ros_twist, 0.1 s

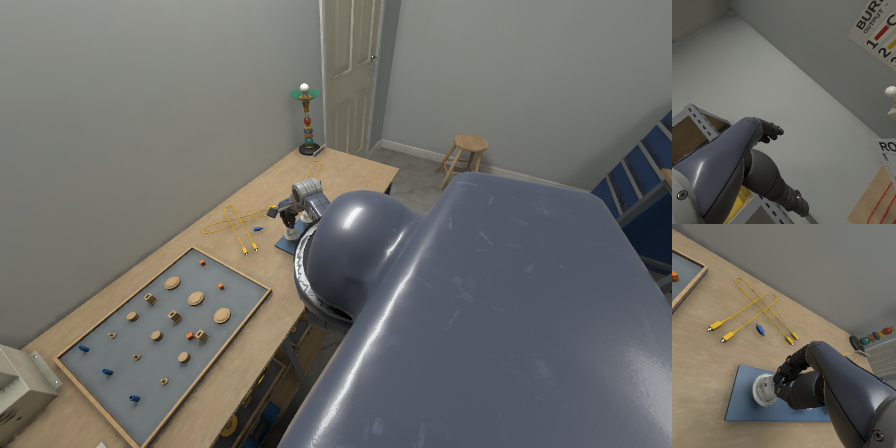R 413 -576 105, -1 1 -100, 87 -50 -1, 0, tips 15 41 124, 24 54 125, 6 54 126, -10 40 61, -21 39 55. L 398 457 392, 34 71 -62, -45 -46 -77, 96, tips 15 12 123, 21 -106 124, 4 -106 125, -13 -107 122, -28 -104 102. Base. Head -70 46. Camera 59 -76 721, 24 -65 -72, -94 -34 0

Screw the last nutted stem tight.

right_twist: {linear: {x: 0.006, y: -0.005, z: 0.002}, angular: {x: -0.07, y: -0.02, z: -1.98}}
right_gripper: {position: 0.000}
right_thumb: {thumb_x: 0.000, thumb_y: 0.000, thumb_z: 0.000}
right_index: {index_x: 0.000, index_y: 0.000, index_z: 0.000}
right_middle: {middle_x: 0.000, middle_y: 0.000, middle_z: 0.000}
right_ring: {ring_x: 0.000, ring_y: 0.000, ring_z: 0.000}
right_little: {little_x: 0.000, little_y: 0.000, little_z: 0.000}
left_twist: {linear: {x: 0.000, y: 0.000, z: 0.000}, angular: {x: 0.00, y: 0.00, z: 0.00}}
left_gripper: {position: 0.096}
left_thumb: {thumb_x: 0.000, thumb_y: 0.000, thumb_z: 0.000}
left_index: {index_x: 0.000, index_y: 0.000, index_z: 0.000}
left_middle: {middle_x: 0.000, middle_y: 0.000, middle_z: 0.000}
left_ring: {ring_x: 0.000, ring_y: 0.000, ring_z: 0.000}
left_little: {little_x: 0.000, little_y: 0.000, little_z: 0.000}
cmd_vel: {linear: {x: 0.000, y: 0.000}, angular: {z: 0.00}}
head: {pan: 0.00, tilt: 0.00}
